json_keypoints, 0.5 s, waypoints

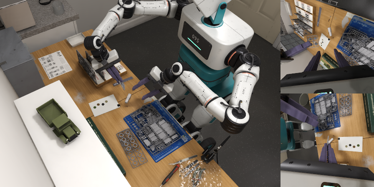R 508 -106 179, -34 22 -91, 89 -23 -39, 3. L 459 15 178, 52 -41 -75, -40 66 -64, 59. Base. Camera 856 643 1127, -33 -52 -79, -86 51 2
{"right": {"points": [548.8, -133.0, 288.2, 497.7, -103.5, 183.1, 518.5, -108.8, 174.1]}, "left": {"points": [397.1, 64.6, 268.3, 443.0, 41.0, 153.0, 474.9, -10.8, 203.3]}, "base": [0.0, 0.0, 0.000]}

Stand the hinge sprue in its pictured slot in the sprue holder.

{"right": {"points": [494.5, -254.5, 265.8, 461.8, -272.5, 151.3, 481.4, -274.7, 147.8]}, "left": {"points": [409.5, 95.6, 245.5, 408.8, 75.0, 120.9, 474.8, 43.5, 150.7]}}
